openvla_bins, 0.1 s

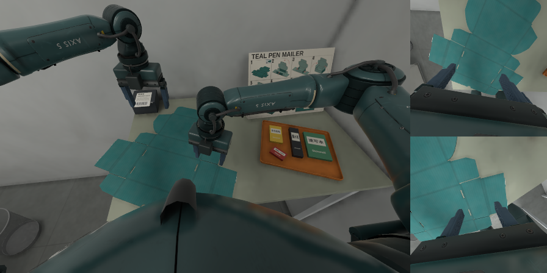R 14 67 493, 1 65 76, 94 26 -23, 70. L -177 -106 491, 0 64 76, 100 6 -5, 100. Base. Head -7 50. Camera 549, 0 -65 -76

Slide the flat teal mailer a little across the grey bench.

120 136 132 128 130 130 106 120 141 140 128 133 135 232 128 128 128 128 128
